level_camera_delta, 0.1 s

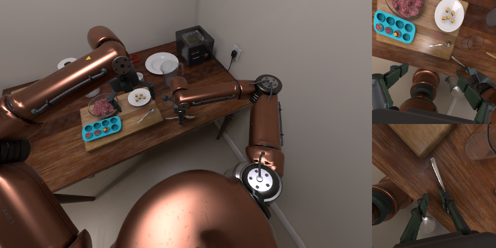R -29 712 423, 0 100 0, 4 0 100, 36. L -219 490 368, 0 100 0, 90 0 44, 138. Camera 755, 0 88 48, 100 0 0

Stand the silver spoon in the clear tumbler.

R499499501500500500500 L498500499
